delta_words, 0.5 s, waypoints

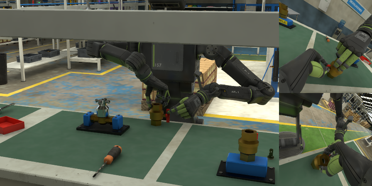R 74 442 1546, 0 100 1, 93 0 37, 39, tips 15 18 124, 23 72 126, 6 72 126, -10 42 56, -22 42 51. L 130 469 1536, -90 43 8, 9 0 100, 0, tips 16 -40 124, 17 -53 125, 6 -45 63, -10 -43 56, -22 -42 51. Base. Camera 1410, 0 24 97, 100 0 0

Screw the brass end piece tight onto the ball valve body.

R left 1 near 1 ccw 15 open 20t500492500i500512499m500511499r500499504l500498504 L right 1 open 1t504471486i507532481m500500500r500500500l501501501 B500500500
